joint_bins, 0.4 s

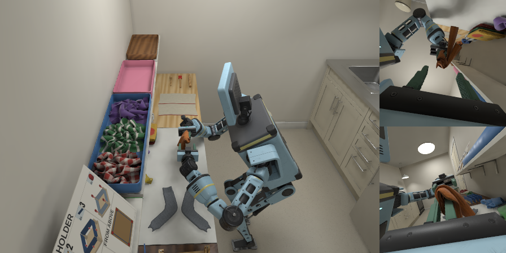R joints 59 20 -20 118 111 -52 -44, 453 -22 262, 1 97 26, 100 0 -6, 11. L joints 103 57 -59 117 139 -43 128, 461 81 291, 0 -99 -17, 100 -1 3, 69. Torso joints 317. Base. Camera 518 1239 1348, -5 -78 -62, -100 5 2

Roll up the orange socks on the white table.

127 128 129 129 127 128 123 21 129 129 127 129 128 129 134 159 128 128 128 128
